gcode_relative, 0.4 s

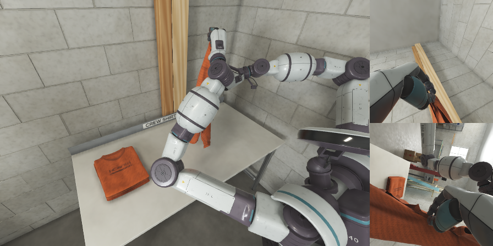R 734 58 597, 84 40 -37, -43 90 0, 0, tips 23 54 151, 30 70 154, 7 67 153. L 756 71 820, 89 -42 -20, -18 8 -98, 0, tips 22 -53 151, 29 -68 154, 6 -66 153. Base. Camera 83 661 1004, 66 -43 -61, -53 -84 2

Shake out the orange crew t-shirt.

T1 G91 G1 X-2.2 Y-5.3 Z20.7
T1 M100 (thumb) -0.3 1.3 0.0
T1 M100 (index) 0.4 -1.2 0.0
T1 M100 (middle) 0.1 -1.4 -0.2
T2 G91 G1 X15.9 Y17.3 Z-6.8
